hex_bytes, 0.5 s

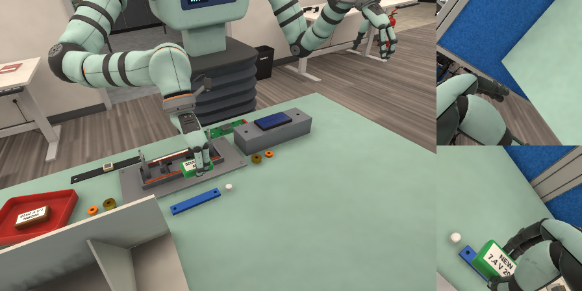R -76 343 402, -12 99 9, 41 13 -90, 33, tips 13 17 104, 17 62 105, 3 63 105. L 401 239 707, 0 100 0, -40 0 92, 81, tips 13 10 103, 18 -89 104, 3 -90 105. Base. Camera 1293, -5 60 80, 100 9 0

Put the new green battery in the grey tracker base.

8007D27F37F5801800C7A80080080080080080080080080080682B7F080E7FD80000080080080080080080080080080040D71C80B
